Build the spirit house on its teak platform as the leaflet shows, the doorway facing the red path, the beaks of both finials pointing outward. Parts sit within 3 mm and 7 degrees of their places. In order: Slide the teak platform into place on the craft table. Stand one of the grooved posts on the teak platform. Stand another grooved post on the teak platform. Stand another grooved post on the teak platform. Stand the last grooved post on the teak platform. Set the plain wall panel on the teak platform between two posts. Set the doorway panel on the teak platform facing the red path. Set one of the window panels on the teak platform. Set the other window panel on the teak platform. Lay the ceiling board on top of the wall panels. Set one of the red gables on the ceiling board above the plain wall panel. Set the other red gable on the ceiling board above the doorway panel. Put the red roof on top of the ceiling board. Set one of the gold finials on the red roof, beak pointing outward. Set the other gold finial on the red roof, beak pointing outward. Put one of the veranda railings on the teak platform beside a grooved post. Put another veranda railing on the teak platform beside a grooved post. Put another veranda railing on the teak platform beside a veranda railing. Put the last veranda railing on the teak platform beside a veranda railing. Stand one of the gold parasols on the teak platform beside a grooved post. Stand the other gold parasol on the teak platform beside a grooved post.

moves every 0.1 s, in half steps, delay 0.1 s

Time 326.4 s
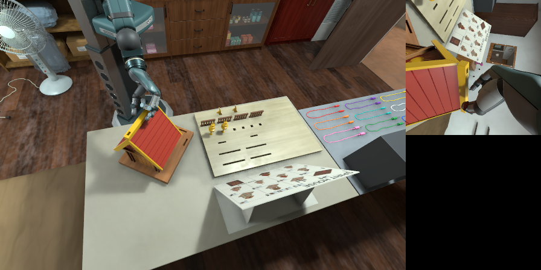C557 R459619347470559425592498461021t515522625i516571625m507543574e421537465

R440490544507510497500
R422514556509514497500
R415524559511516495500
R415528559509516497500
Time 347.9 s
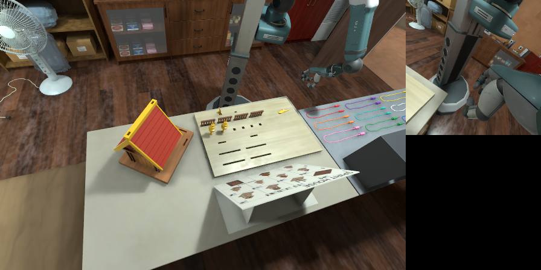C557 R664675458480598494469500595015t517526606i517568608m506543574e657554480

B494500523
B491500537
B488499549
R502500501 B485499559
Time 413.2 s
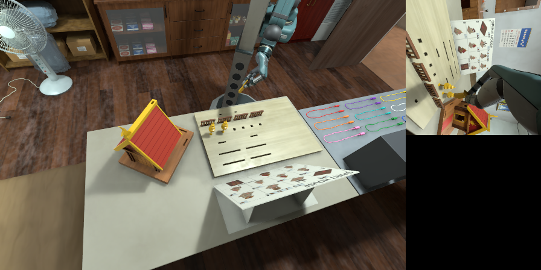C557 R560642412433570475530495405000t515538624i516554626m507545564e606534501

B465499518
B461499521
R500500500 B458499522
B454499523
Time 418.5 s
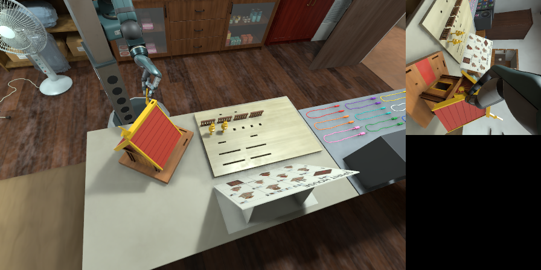C557 R457634385478570432593495464000t515538624i516554626m507545564e414531482

R509414487
R516416472
R527432453502500501500
R537448438
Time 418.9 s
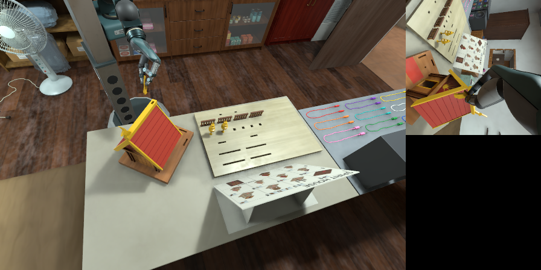C557 R459618381478570432593495464000t515538624i516554626m507545564e411527487

R542466434
R538478439501500498500
R527496460
R513510480
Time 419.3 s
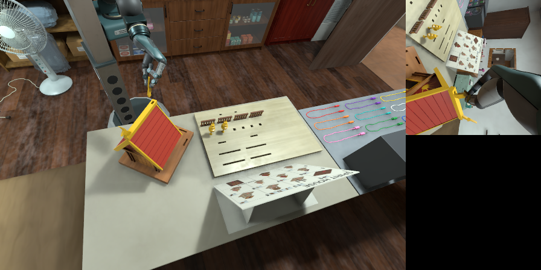C557 R468612367478571434593495464000t515538624i516554626m507545564e415532479

R507512493
hold
hold
hold
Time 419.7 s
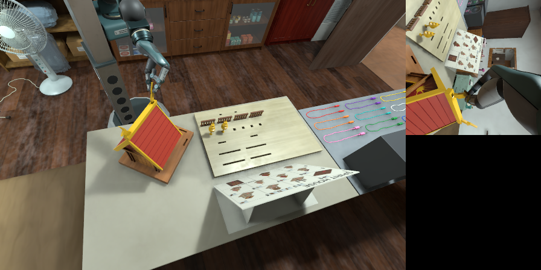C557 R469613366478571433593495464000t515538624i516554626m507545564e416533478

hold
R497504501
R497508501
R498510499
R500512500
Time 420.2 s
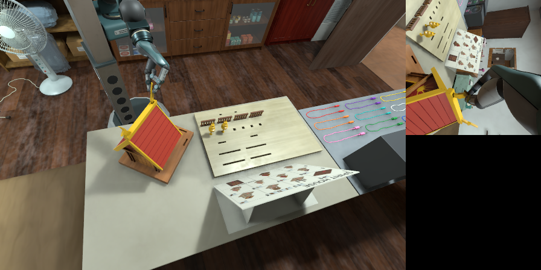C557 R468614366478571433593495464000t515538624i516554626m507545564e416534478

R500516500
R499516502
R500510500
R500504500
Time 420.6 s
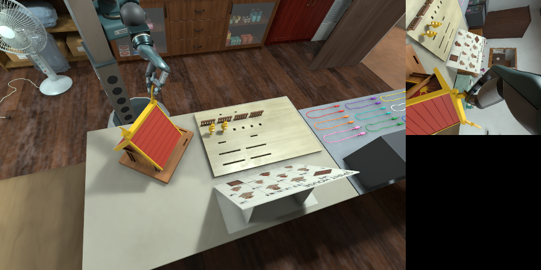C557 R468617366478571433593495464000t515538624i516554626m507545564e417535477

R500502500
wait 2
Rt500504499i501496499
Rt501500500i500499500
Rt500498500i500502500
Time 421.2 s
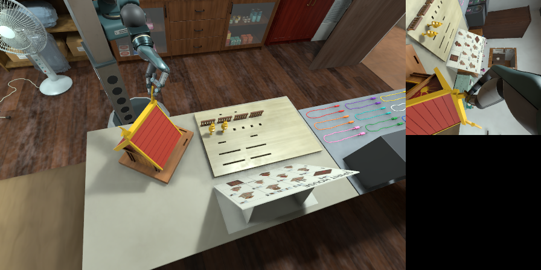C557 R468618366478571433593495464000t515537624i516555626m507545564e417535476

Rt500496500i499504500
Rt500491500i499510499m500500502
Rm500499505
Rt500496500i499506500m500499504
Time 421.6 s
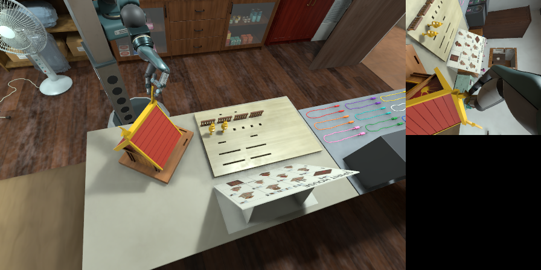C557 R468618366478571433593495464008t515530624i515562625m507544566e417535476

Rm500498505
R500490500m500498504
R500474500i500499500
R499464502m500500502
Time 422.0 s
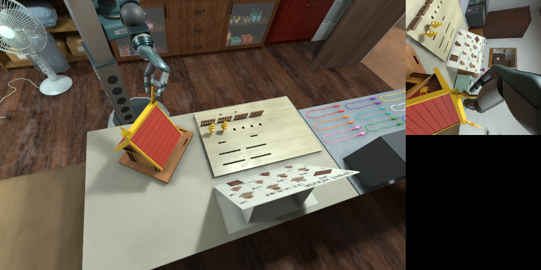C557 R468615366478571433593495464009t515529624i515565626m507542571e416534477

R499460502m500501502
R499458504
R499458512504502501500
R498462525513504499500m499501501
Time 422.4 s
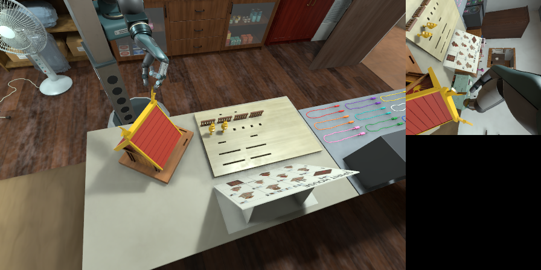C557 R468605368478573435593496463009t515529624i515564626m507543573e414531481

R497472544523506498500m499501501
R497506544523508498500m500501501
R498556528516506498500
R501590510
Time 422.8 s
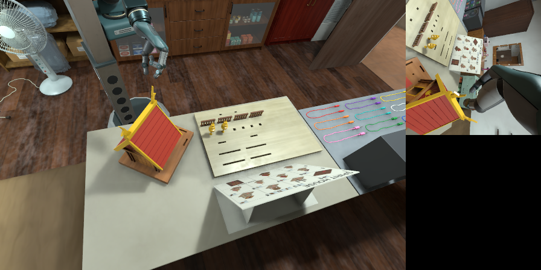C557 R467609376477581446591499459010t515529624i515564626m506543574e414529484

R502600501
R500600500
R499598502500500500500
R499594502
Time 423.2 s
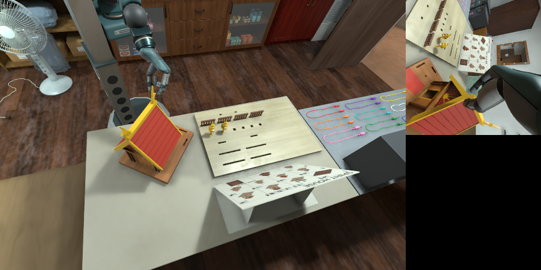C557 R467631376476581447591500459010t515529624i515564626m507544574e418535476

R502586501
R502572501
R502552501
R500530500
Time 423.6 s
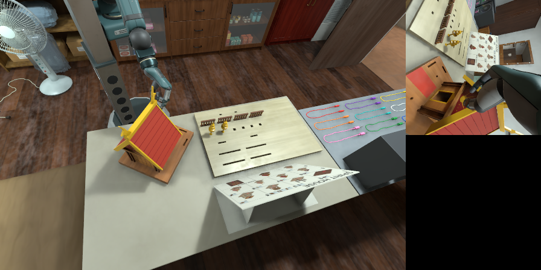C557 R468647376476581447591500459010t515529624i515564626m507544574e421542470

R500512500
hold
hold
hold
B503500498
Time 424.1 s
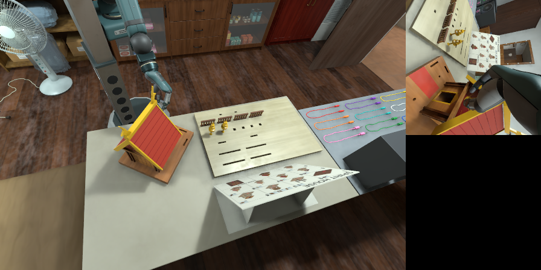C557 R468648376476581447591500459010t515529624i515564626m507544574e422542469

B507500496
B513500493
B519500490
B524500486
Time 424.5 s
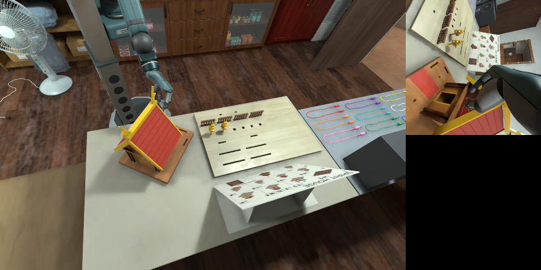C557 R469648377475581448590500457010t515529624i515564626m507544574e425542471

B528500484
B533499481
B538499478
R499500502 B543499477
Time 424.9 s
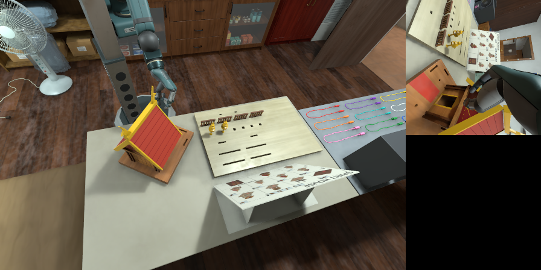C557 R472648380472581449588500452010t515529624i515564626m507544574e435542476

B547499475
R500500500 B551499472
B554499469
B558498467
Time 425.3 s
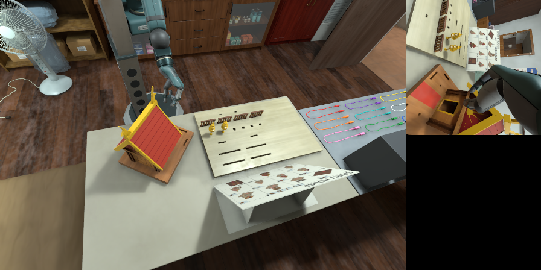C557 R480648385468581451583500445010t515529624i515564626m507544574e450542484

B562498465
B564498465
B566498463
B569497461
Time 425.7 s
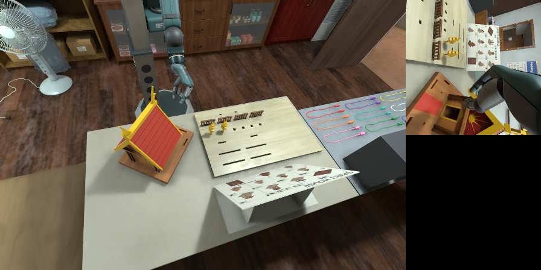C557 R490648390462581456576500435010t515529624i515564626m507544574e470542491

B571497460
B572497461
B573497460
B573497459
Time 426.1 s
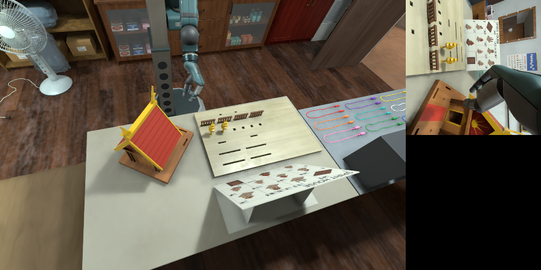C557 R501648394457581461567500426010t515529624i515564626m507544574e494542497

B573497460
B573497460
B573497460
B572497460
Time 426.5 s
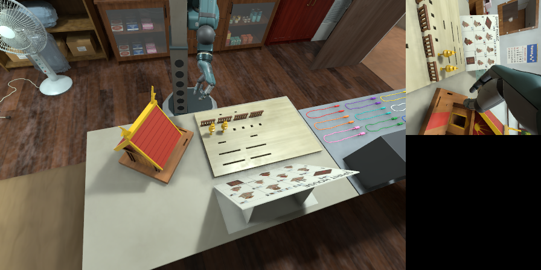C557 R512648397452581467557500418010t515529624i515564626m507544574e519542500

B570497461
B568497462
B566497464
B564498466
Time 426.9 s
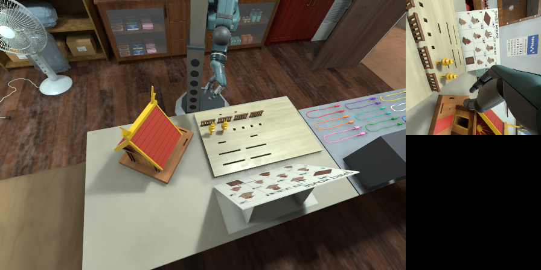C557 R522648398449581472548500412010t515529624i515564626m507544574e542542500

B561498468
B558498468
B554498469
B551498472
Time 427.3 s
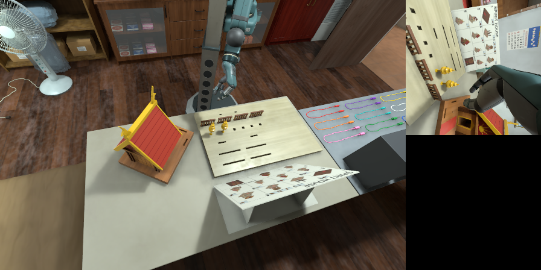C557 R532648398446581478538500407010t515529624i515564626m507544574e562542497

B547498475
B543499478
B537499481
B533499482
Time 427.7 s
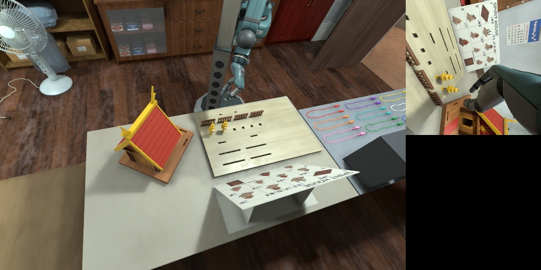C557 R539648397445581481532500405010t515529624i515564626m507544574e576542494

R500500500 B528499485
B523499489
B518499492
B513500495
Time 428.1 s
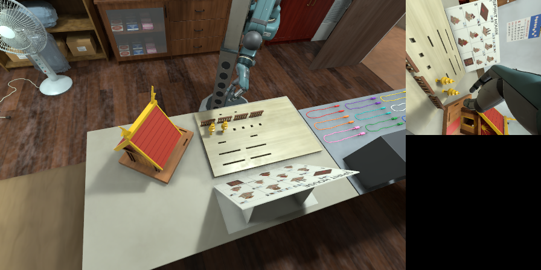C557 R543648397444581484528500404010t515529624i515564626m507544574e584542492

B507500497
hold
hold
hold
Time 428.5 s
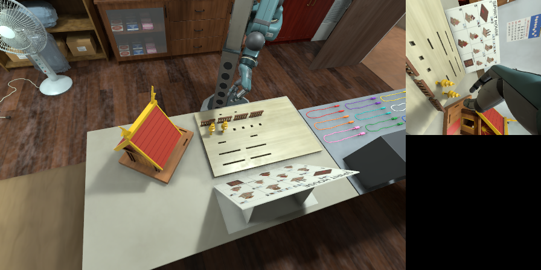C557 R544648396444581484528500404010t515529624i515564626m507544574e586542491

hold
hold
hold
hold
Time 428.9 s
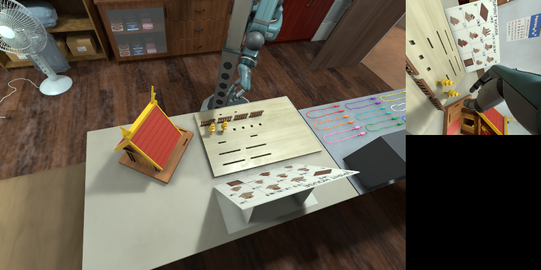C557 R543648397444581484527500404010t515529624i515564626m507544574e585542491

hold
R502524501t500499500i500501500
R503552502
R504578501501500498500
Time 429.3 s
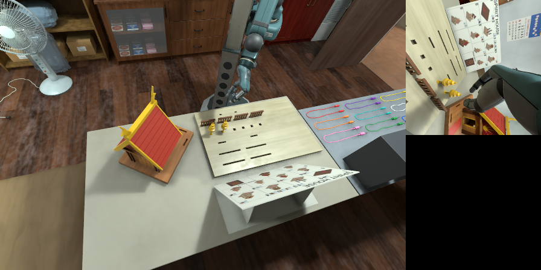C557 R544654397444581484527500404011t515529624i515565626m507544574e584545489

R506594502
R506596502501500498500
R506588502
R506568502499500497500
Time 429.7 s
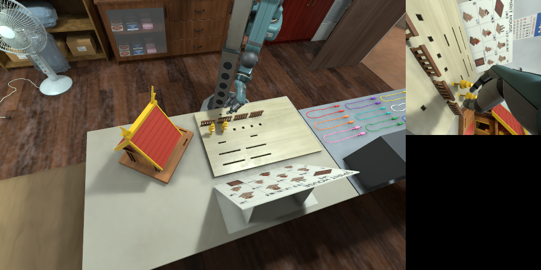C557 R545674397445582485527500404011t515528624i515565626m507544574e581557480

R504546501
R503524502
R502510501500500500500
hold
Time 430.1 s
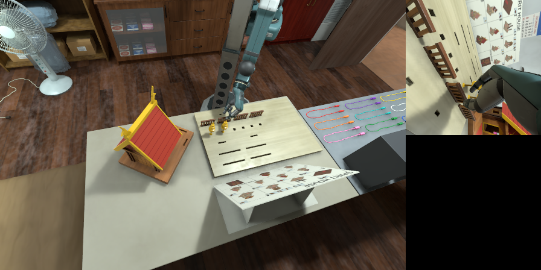C557 R545681397446583485527500404011t515528624i515565626m507544574e581561477

hold
hold
R500508500
R501518498
R501520498
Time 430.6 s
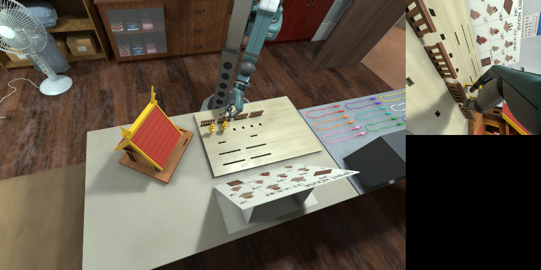C557 R545682397446583485527500404011t515528624i515565626m507544574e580563477

R502516501
R502508501
R500504500
hold
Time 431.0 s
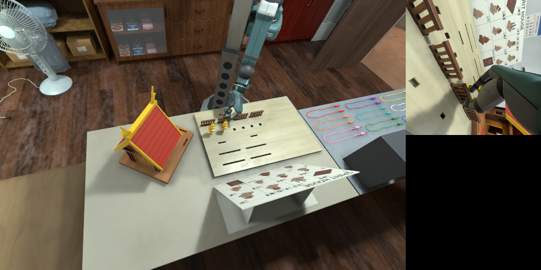C557 R546685397446583485527500404011t515528624i515565626m507544574e580564476

hold
hold
Rt501505500i501494500
hold
Rt500505500i500493500
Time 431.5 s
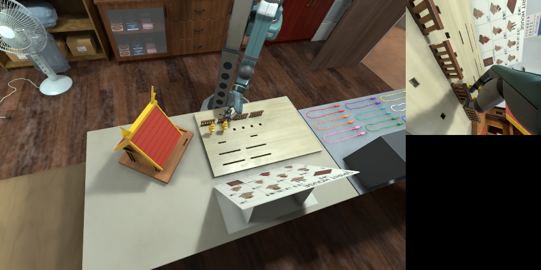C557 R545685397446583485527500404006t515532624i516561626m507544574e580565476

Rt500505500i500493500
Rt500504500i501493500
Rt500504500i501493499
Rt500501500i501496499
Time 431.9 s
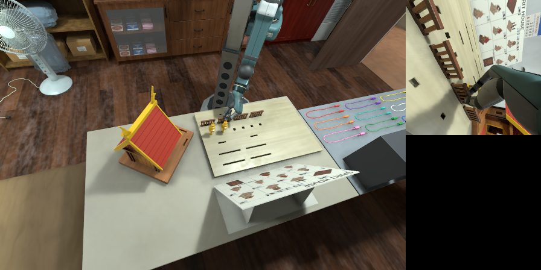C557 R545685397446583485527500404000t515535625i516555626m507544574e580564476

Rt500506498i501493497m500500499
Rt501510496i502490496m500500497
hold
R500490500t501510497i502490497m500500497
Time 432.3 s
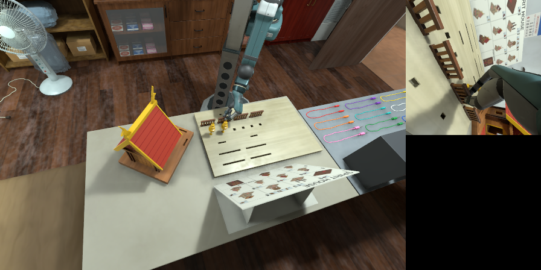C557 R545685397446583485527500404000t515536624i517554626m507544572e580565476

R500474500m500500497
R502458501m500500497
R502444501
R506436499499498502500m500500497
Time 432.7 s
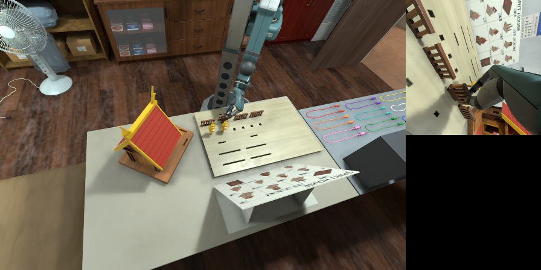C557 R546676397446583485527500404000t515536624i517554626m507544568e581558479

R518434498500496500500
R528448497500494500500
R534474496500494500500m500500497
R527492496500494500500
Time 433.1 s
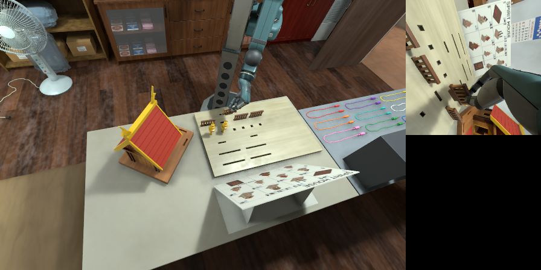C557 R551666397446582482531500405000t515536624i517554626m507544566e585551483

hold
Rt502509497m500501498
hold
hold
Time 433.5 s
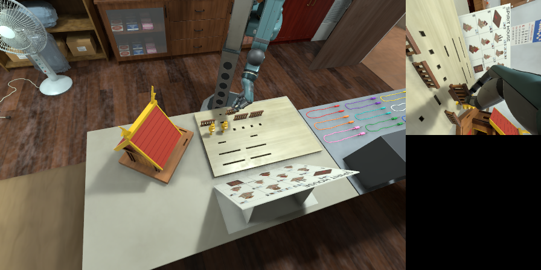C557 R553666396446582482532500405000t515536624i517554626m507545563e586551483

B499500501
B495500503
R500500500 B489500506
B483500510
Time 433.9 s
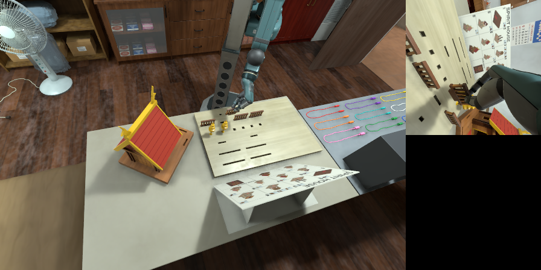C557 R552666396446582481533500406000t516536624i517554626m507545562e585551484

B478500513
B473500515
B468500518
B463499522
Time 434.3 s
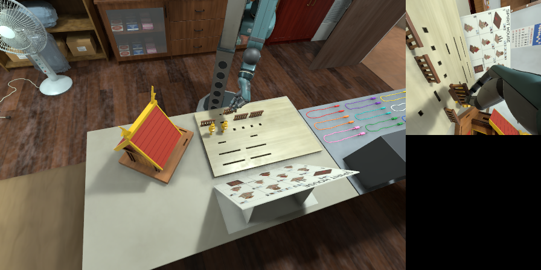C557 R548666397447582479537500407000t516536624i517554626m507545562e576551486

R500500500 B458499525
B453499526
B449499529
B445498533
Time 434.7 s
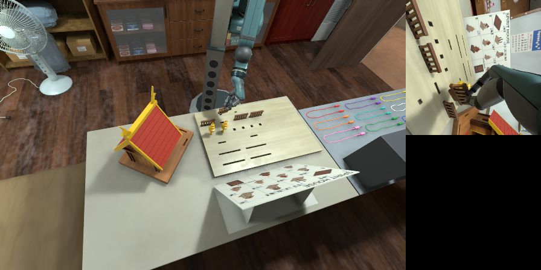C557 R541666399449582475545500410000t516536624i517554626m507545562e562551489

B442498535
Rt503509497 B439498535
R500500500 B436498537
B433497539
